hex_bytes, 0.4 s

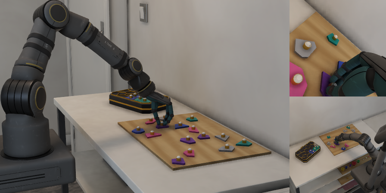R 54 487 1587, 0 100 0, 99 0 11, 6, tips 13 30 105, 17 48 105, 4 49 106. Base. Camera 513, 0 24 97, 100 1 0

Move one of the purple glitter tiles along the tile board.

80A7F87EC800800800D9D7FF79D81180584D80D803847813800800800
